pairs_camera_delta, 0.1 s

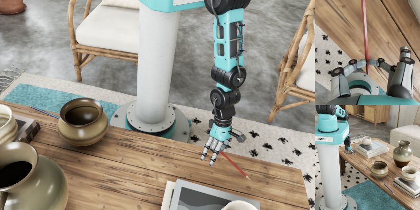R 229 171 922, 4 88 47, -76 33 -56, 4, tips 0 -10 107, 19 73 119, 0 8 109, -19 74 117. Camera 1158, 8 -73 -67

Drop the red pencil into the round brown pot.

position x=+0 y=-3 z=-2 rotation rx=+0.1 ry=+0.0 rz=+0.1 grip=-4 thumb thumb_x=+0 thumb_y=+2 thumb_z=-1 index index_x=+0 index_y=+0 index_z=+0 middle middle_x=+0 middle_y=-3 middle_z=-2 ring ring_x=+0 ring_y=-1 ring_z=+1
